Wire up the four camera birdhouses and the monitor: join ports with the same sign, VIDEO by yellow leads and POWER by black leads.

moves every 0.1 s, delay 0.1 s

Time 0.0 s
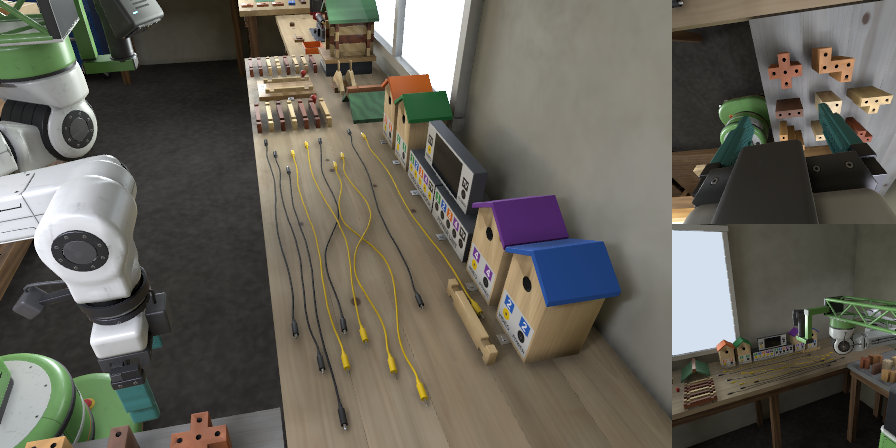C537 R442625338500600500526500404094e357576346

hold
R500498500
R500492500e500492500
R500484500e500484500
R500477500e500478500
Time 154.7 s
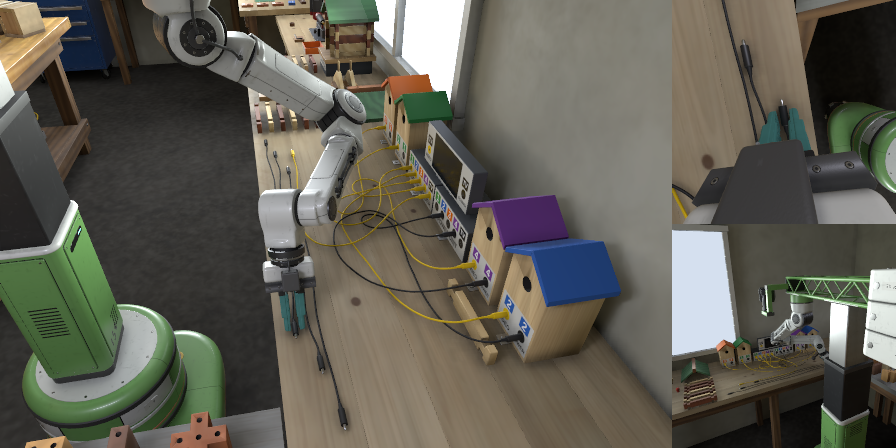C537 R479677404508590458402500481012e502611506

hold
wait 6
R500500499
hold
hold
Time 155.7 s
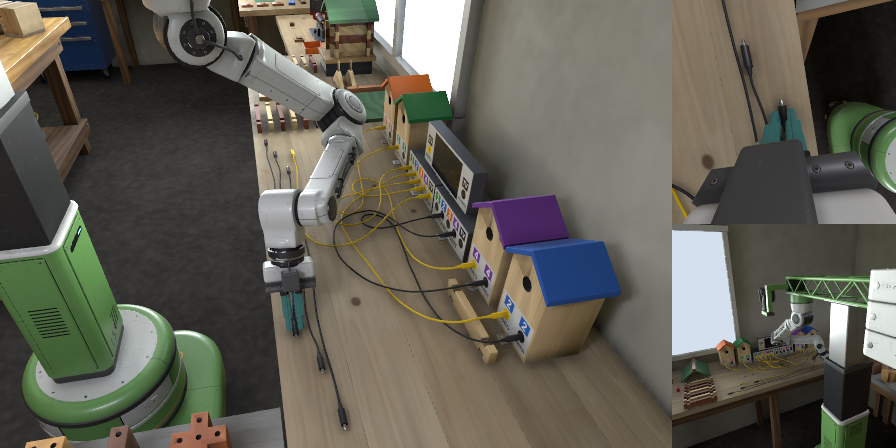C537 R479677404508591458402500481010e502612506

R500500500
hold
hold
R503483502500496500500e503495501
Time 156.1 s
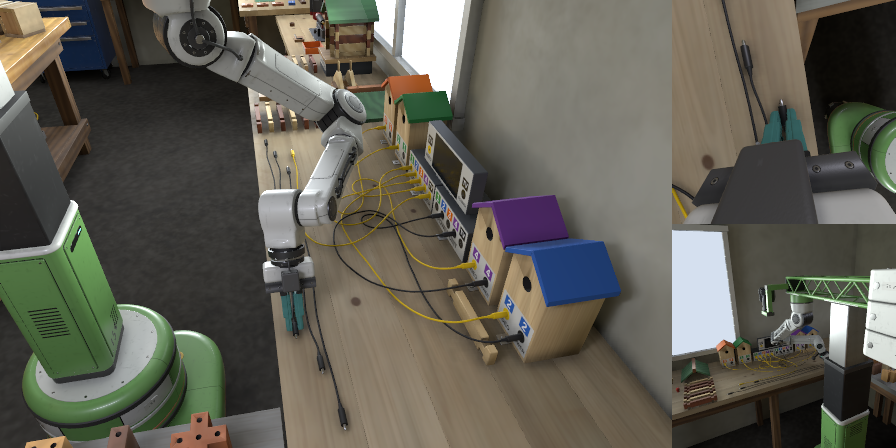C537 R479677404508590458402500481010e502612506

R506466505500491500500
R511458511500486500500
R515460516500483500500
R523466523500481500500
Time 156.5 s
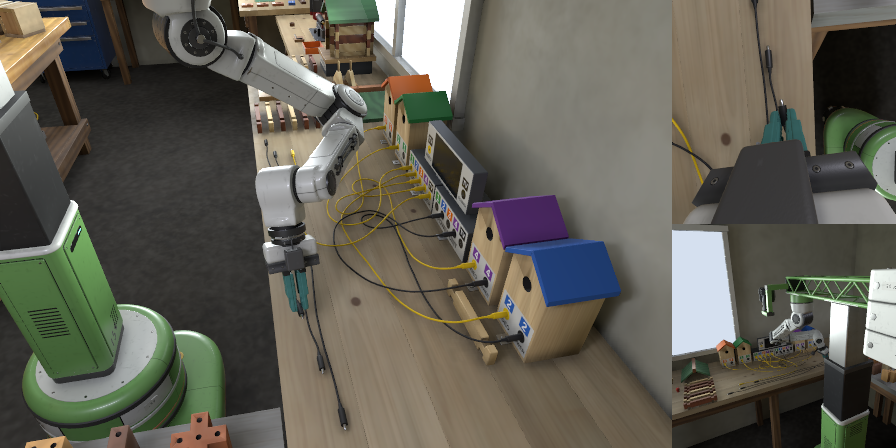C537 R483662408515590460407500464010e502609510

R529475528500480500500
R533486533500480500500
R534494535501480500500e487491532
R535498536500480500500e485491531
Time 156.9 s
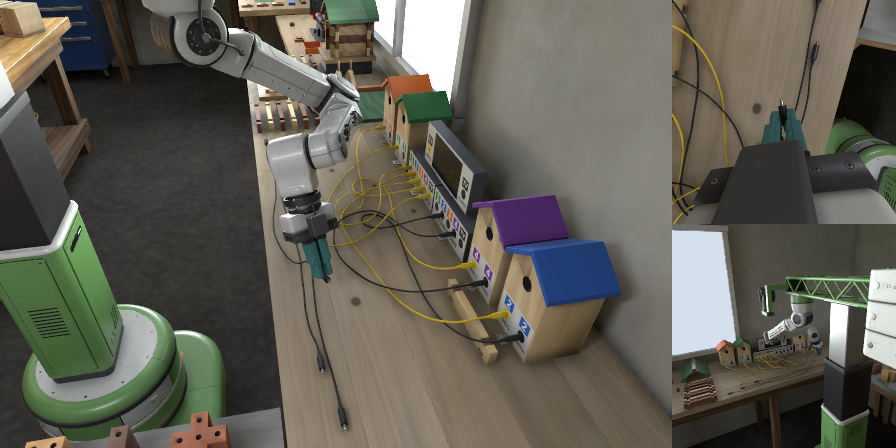C537 R496655421526591466421500438010e497606522

R535499536500480500500
R535500537500480500500
R535500536500480500500
R535500536500481500500
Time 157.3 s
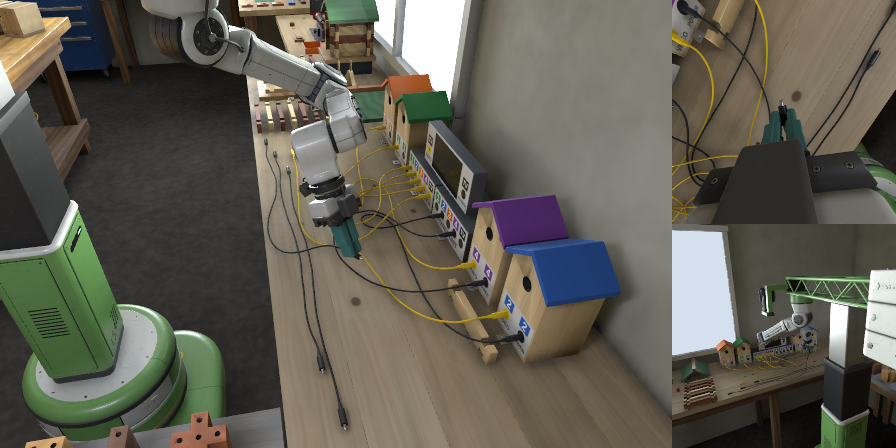C537 R511655436534590475442499418010e489604534

R535500537501481499500
R535500537501480499500e486496515
R534500536500480500500e488496512
R534501536500480500500e489498510
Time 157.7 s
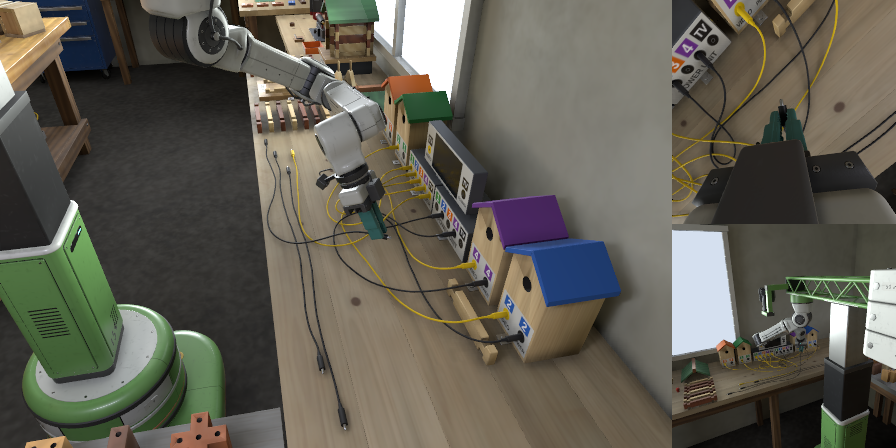C537 R526655452540590486468500405010e482602541

R534504536500480500500e490501507
R535508535500480500500e493504503
R534513533500481500500e495507499
R532522527500481500500e498511493
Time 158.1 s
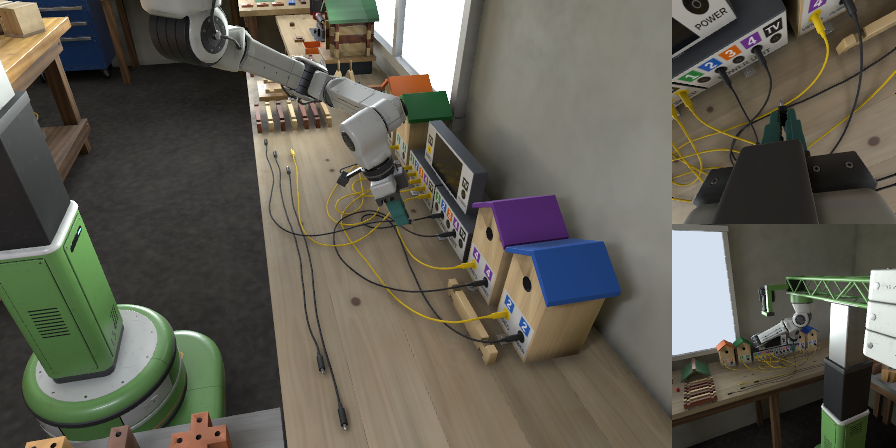C537 R541658467542591498496499400010e479604542

R530528522500481499500
R529525517501485499500
R527517512501490500500
R517508506500495500500
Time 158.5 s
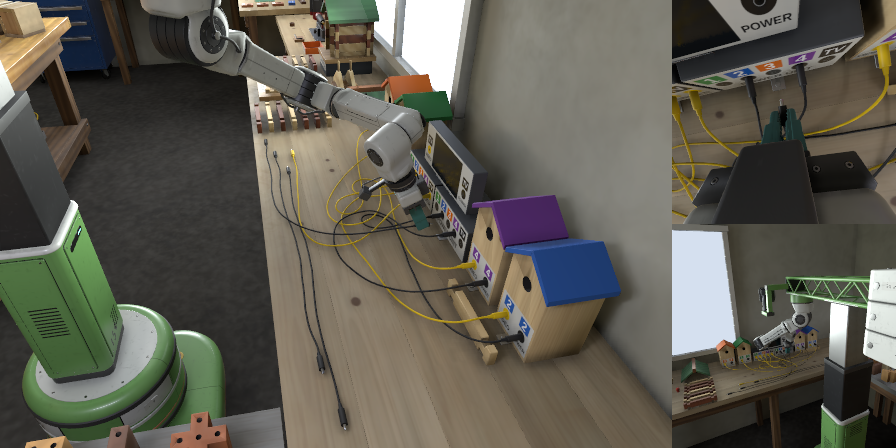C537 R553668475542591508518500402010e480608538

hold
hold
hold
hold
R508499501
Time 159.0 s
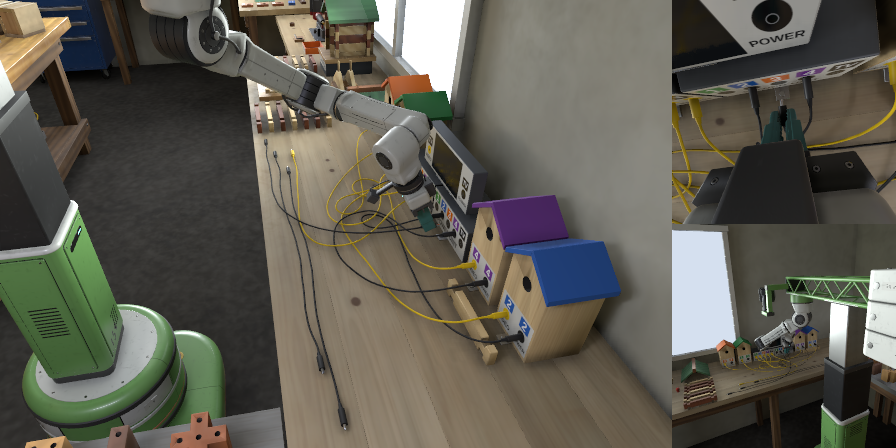C537 R554669475542590508520500402010e481609537

R515499502500500499500
R516499502
R512499502e507496498
R509499502e506496498
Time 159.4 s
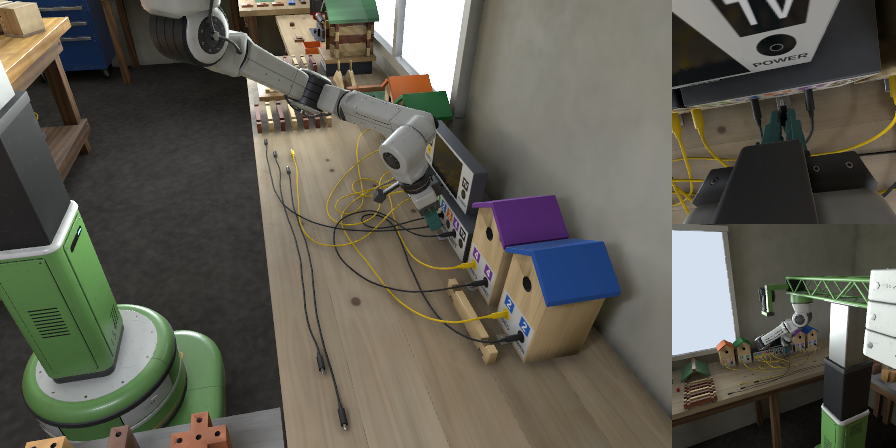C537 R560669476542590508520500402011e483608536

R509500502e505497498
R512500502
R515500503
hold
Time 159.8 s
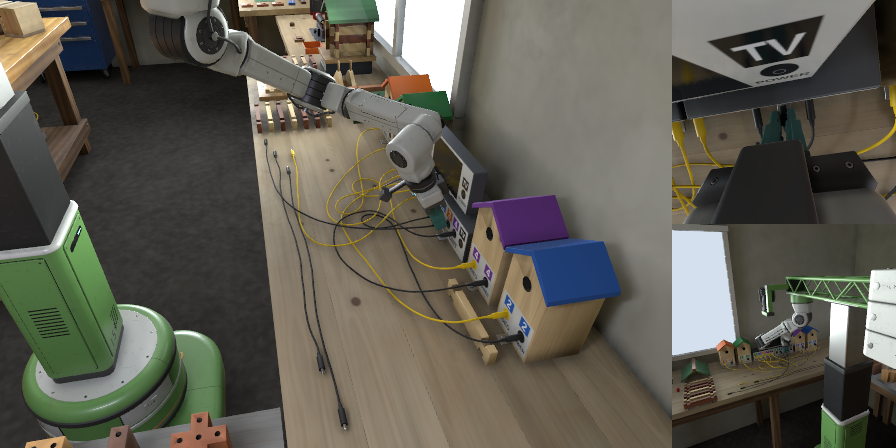C537 R562669476541591508520500402011e485607535

R510499502
R504499501
R498499500
R497499499
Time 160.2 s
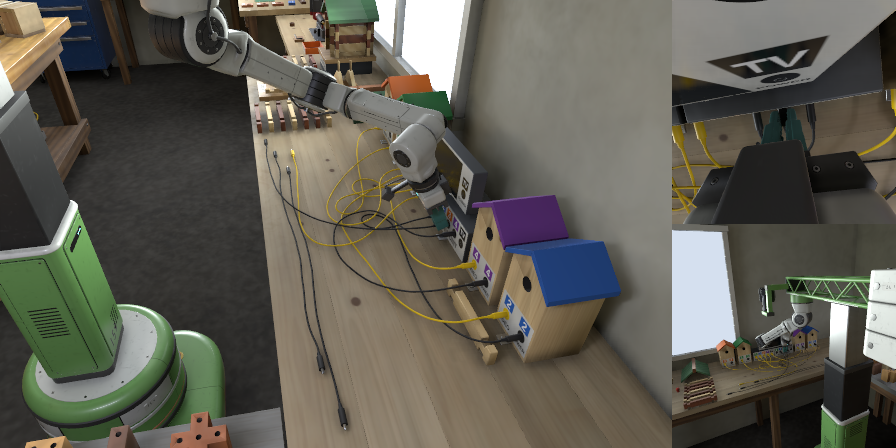C537 R562669476541591508520500402011e485607535

hold
hold
R498499499500500500510
hold
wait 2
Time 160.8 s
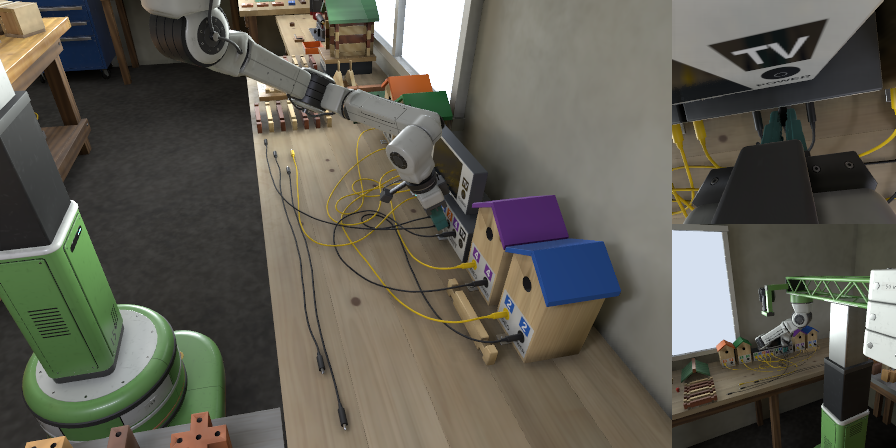C537 R562669476543590508520500402011e484608535

hold
hold
R493493500500499500500
R482482501500497500500
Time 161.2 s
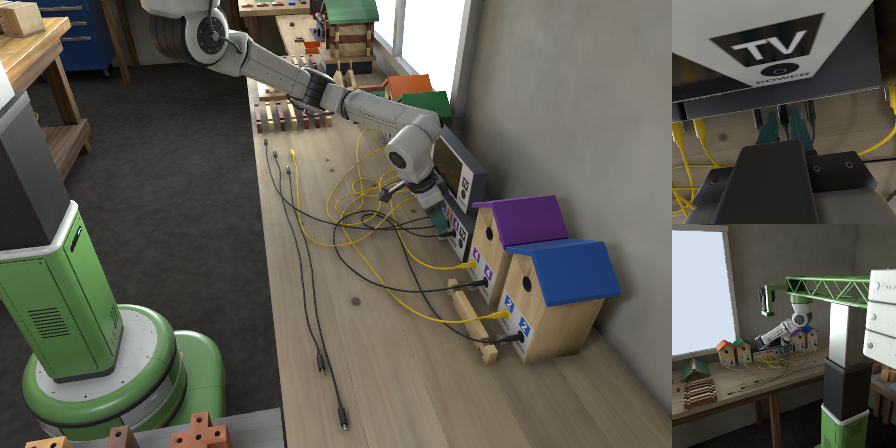C537 R562669476543590508520500402021e484608536

R470474507500494500500e488494515
R462474516500490500500e481494519
R459480527500487500500
R459489535500485501500
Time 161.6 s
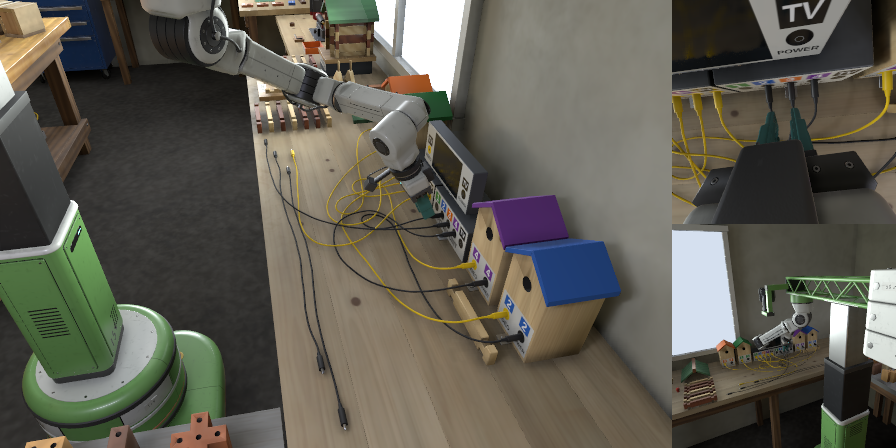C537 R549659480542590512530499405021e475606543

R461496540500485501500
R462499543500485501500e457499521
R463500544500485501500e455496521
R463500544501485501500e453495519
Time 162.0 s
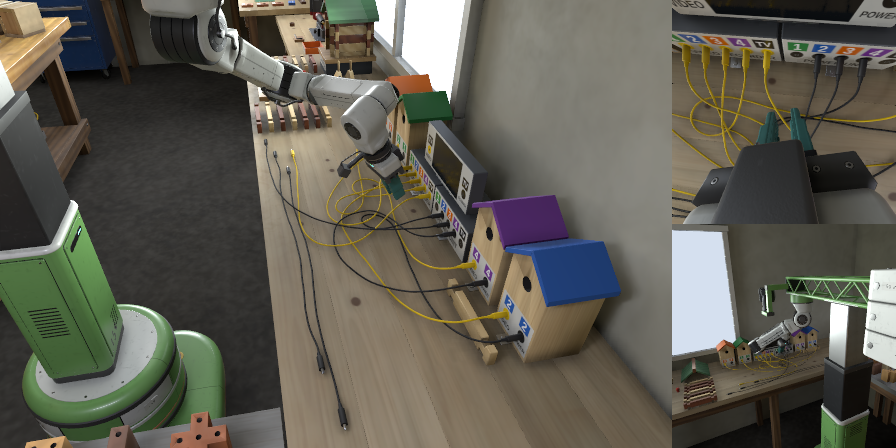C537 R532657497538590521550499413021e457606552

R463500543500486500500e451495514
R463500543500486500500e449494512
R463500543500485501500e449492511
R463500543500485501500
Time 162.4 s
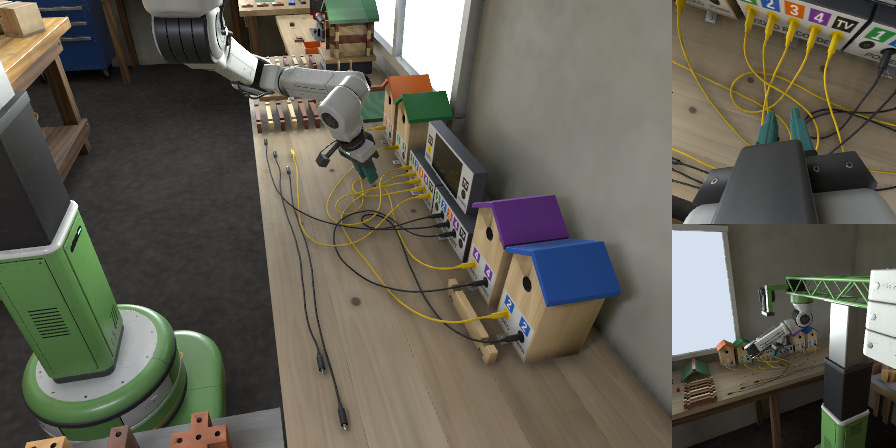C537 R517657516533590528567499425021e435603558

R463500543500486501500
R463500543500486500500
R463500542500486500500e450487498
R462500542500485501500e453485497
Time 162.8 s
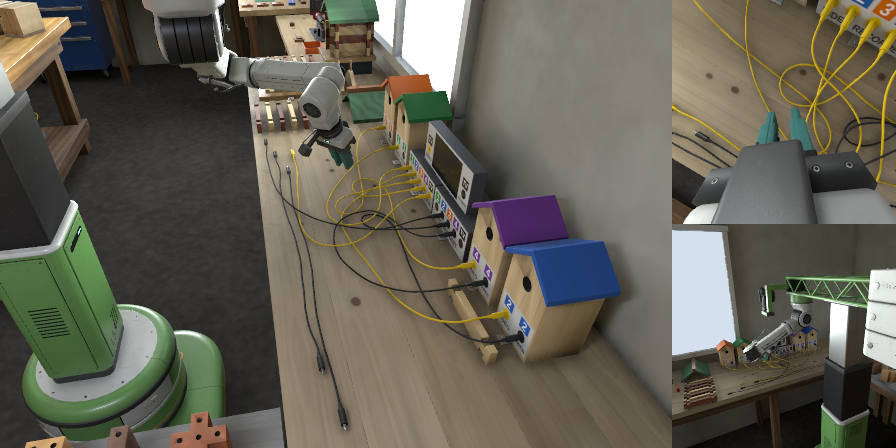C537 R501657534526590534581499441021e413599558

R463500542500485501500e454485495
R463500543500485500500e456486491
R463500542500486500500
R462500542500486500500
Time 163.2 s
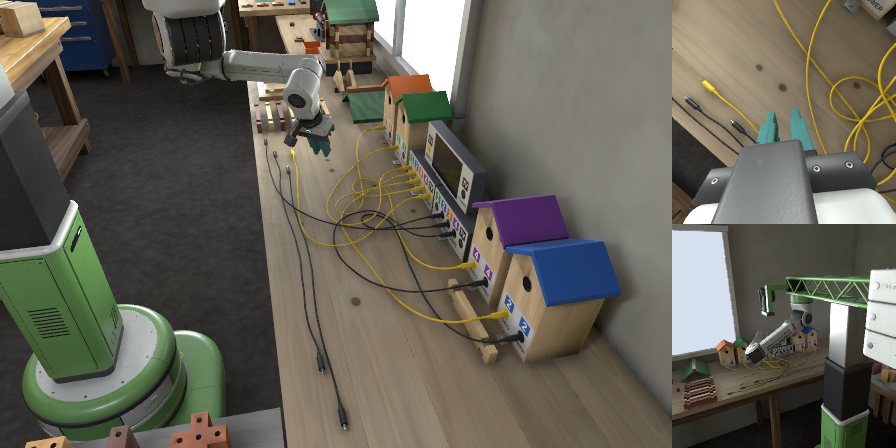C537 R485657552518591538592499460021e394593554

R462499542500486500500
R463499542500486501500
R463500542500486501500e475488489
R463500542500485500500e478489489
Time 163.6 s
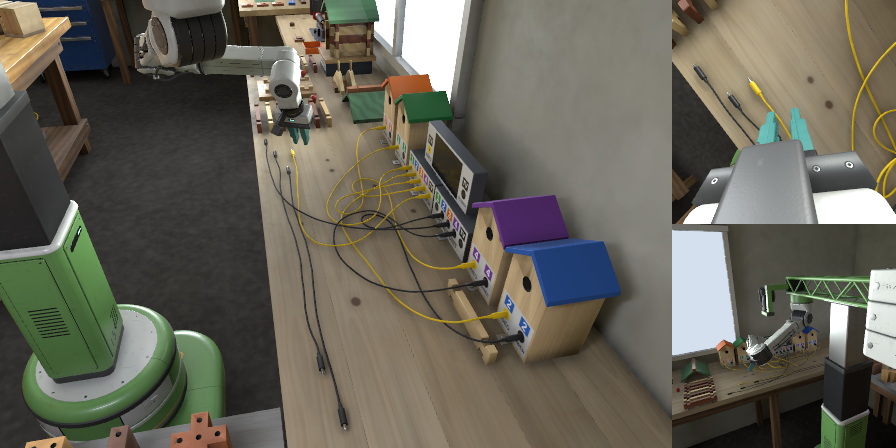C537 R470657569509591541598500479021e381588549

R463500542501485500500e479493488
R463501542500486500500e483494489
R463504541500486500500e487496491
R463508540500486500500e492500493
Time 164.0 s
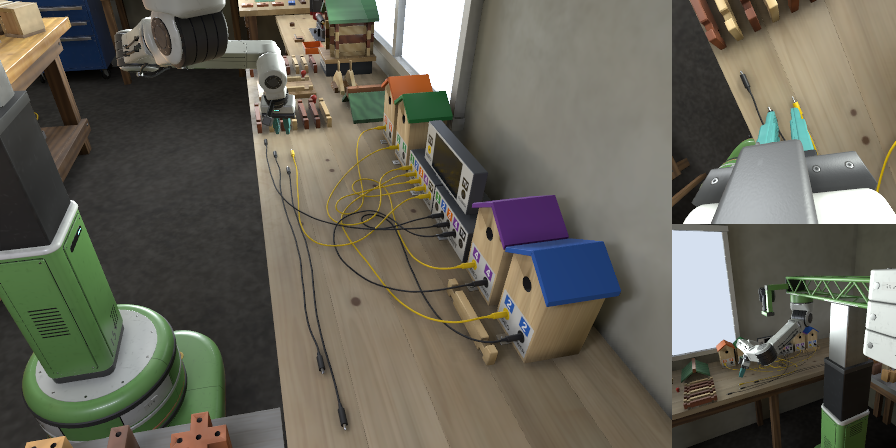C537 R454658587500591542600500500021e374585544

R467514536500487500500e495505494
R472519530500489500500e500508496
R481517520501493500500
R492508509
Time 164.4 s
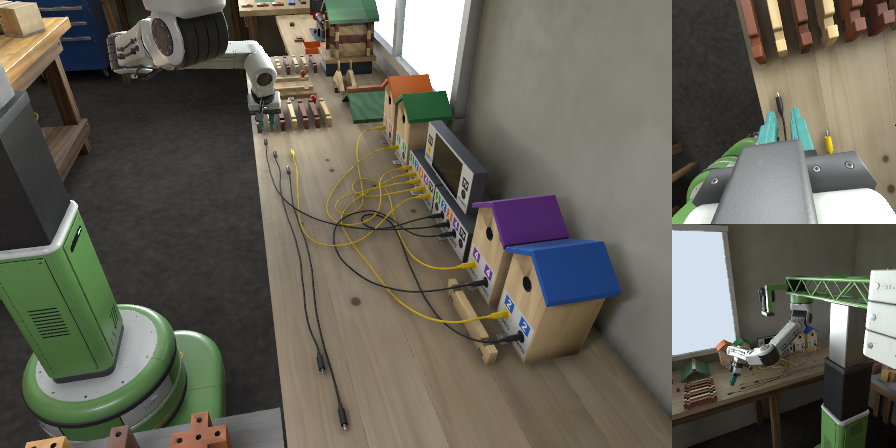C537 R441664601493591541598500518021e373588542

hold
hold
hold
R501510500500500500496
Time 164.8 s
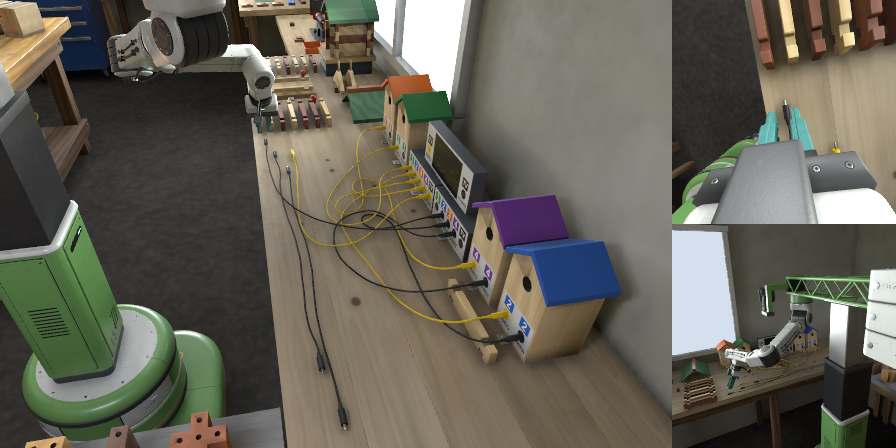C537 R440665602493591542598499519021e373588542

R502520500500501500500
R502524500
R501521500
R500517500
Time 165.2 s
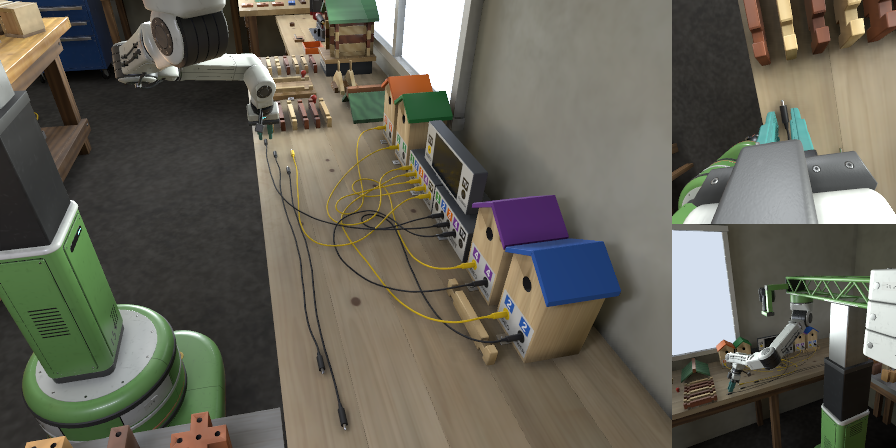C537 R440674603493591542598499518017e375594541

R500513500
R500507500
R500502500
R500500500500500500483
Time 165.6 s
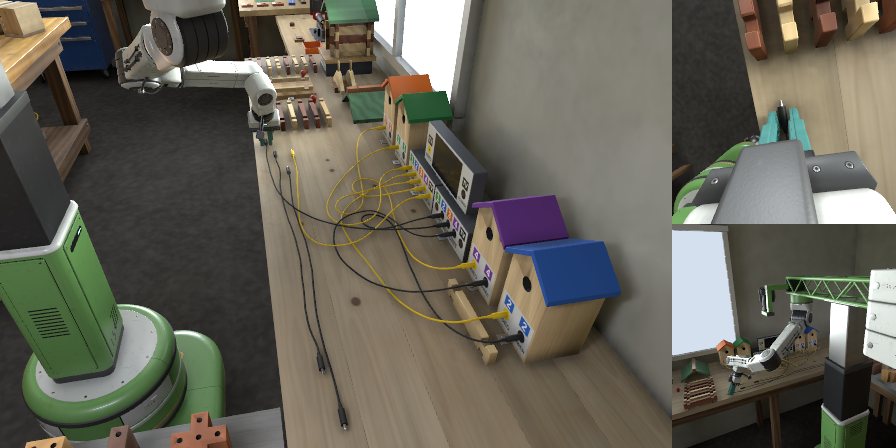C537 R440677603493591542598500518017e376595541

hold
hold
hold
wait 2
R505483500500504500500e497487505
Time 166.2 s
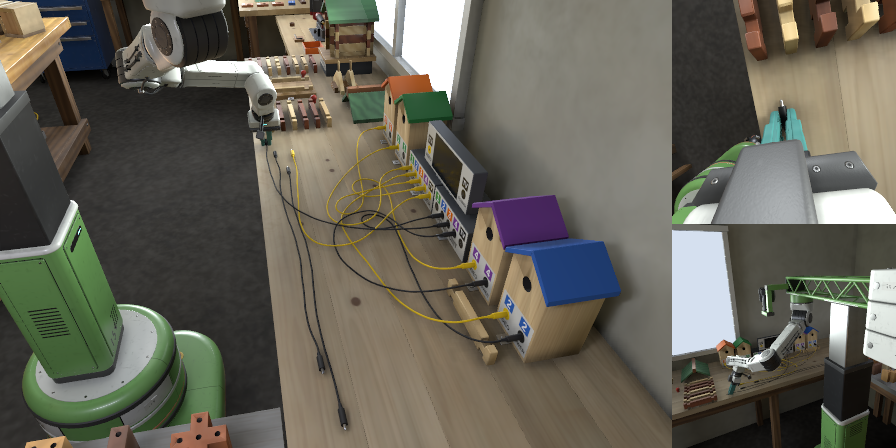C537 R440677603493591542598500518011e376595541

R509465500500508500500e494476508
R512452500500513500500e491468508
R514449499500517500500e491466507
R516446499500519500500e491464506
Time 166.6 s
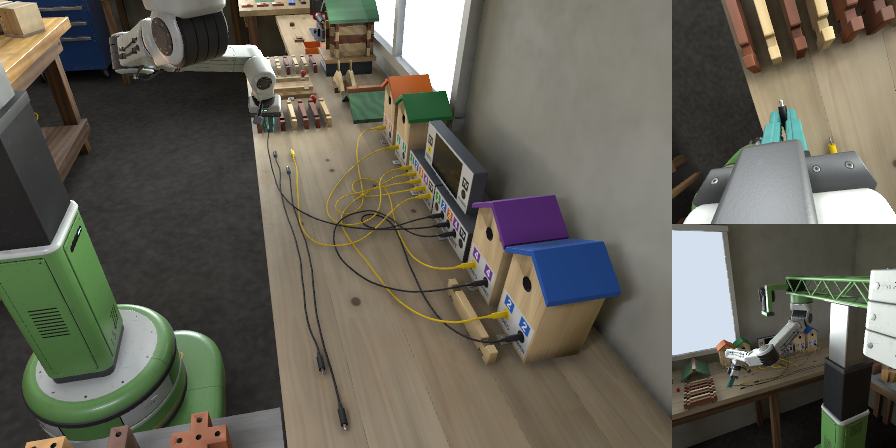C537 R445660602500590543600500500011e373583544

R519447499499520500500e495465507
R526452499500520500500e502469510
R536459498500520500500e510476514
R545471496500520500500e521484519
